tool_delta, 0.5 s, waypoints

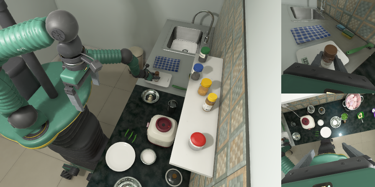R -185 492 382, 0 100 0, -30 0 -95, 110. L 144 1149 1094, 70 58 42, 52 0 -86, 42. Camera 1221, 0 79 62, 100 0 0

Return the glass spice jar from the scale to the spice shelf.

R500500500500500500500 L572522434495500503490
